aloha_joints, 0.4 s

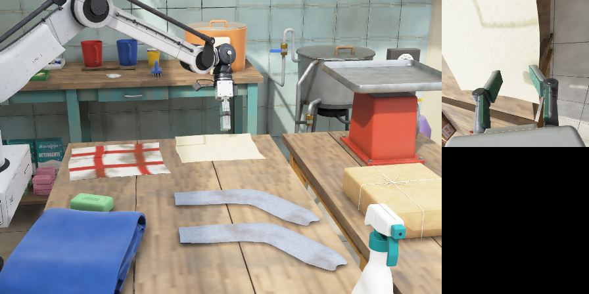R joints -27 58 118 -20 101 25, 783 281 35, -1 -39 -92, 0 92 -39, 48. Torso joints 263. Base. Camera 512 -1582 625, 13 93 -33, 99 -14 0
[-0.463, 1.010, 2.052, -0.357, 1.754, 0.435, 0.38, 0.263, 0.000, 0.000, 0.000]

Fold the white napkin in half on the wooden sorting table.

[-0.558, 1.263, 1.878, -0.612, 1.922, 0.455, 0.29, 0.263, 0.000, 0.000, 0.000]
